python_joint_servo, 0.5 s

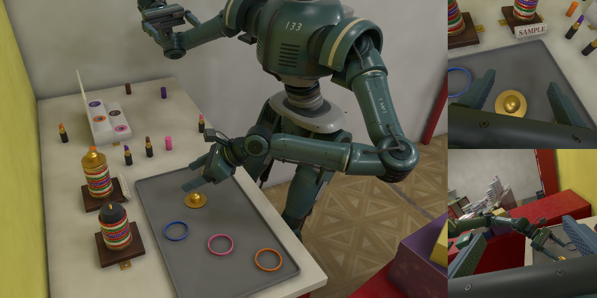R joints 43 47 -15 122 -62 56 -23, 398 -97 382, 15 99 -7, 99 -15 -8, 110. L joints 48 54 -61 113 -123 41 11, 516 127 86, 56 -56 -61, -71 -71 0, 75. Torso joints 416. Base. Camera 890 762 703, -49 -65 -59, -80 60 0
right.servo_j([0.757, 0.827, -0.268, 2.126, -1.083, 0.985, -0.396])
right.gripper.move(0.110)
left.servo_j([0.830, 0.945, -1.060, 1.975, -2.142, 0.709, 0.187])
left.gripper.move(0.075)
torso.move(0.416)
base.move(0.000, 0.000, 0.000)

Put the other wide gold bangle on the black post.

left.servo_j([0.674, 1.005, -1.091, 2.208, -2.270, 0.670, 0.204])
